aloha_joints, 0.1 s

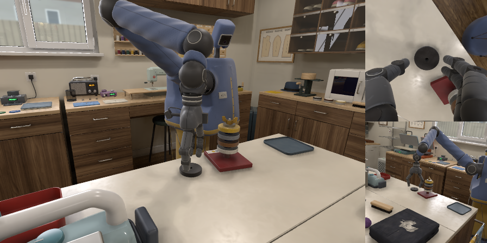R joints 5 126 -17 114 -66 28 -6, 495 -696 933, 0 0 -100, -49 87 0, 80, tips 0 -52 176, 15 50 178, -15 51 178. Torso joints 494. Base. Camera 920 -1145 1242, -69 67 -29, 69 72 1
[0.096, 2.197, -0.290, 1.995, -1.145, 0.490, -0.105, 0.53, 0.000, -0.052, 0.176, 0.015, 0.050, 0.178, -0.015, 0.051, 0.178, 0.494, 0.000, 0.000, 0.000]

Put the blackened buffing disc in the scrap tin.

[0.089, 2.198, -0.296, 1.997, -1.131, 0.485, -0.100, 0.53, 0.000, -0.052, 0.176, 0.015, 0.051, 0.178, -0.015, 0.051, 0.178, 0.495, 0.000, 0.000, 0.000]
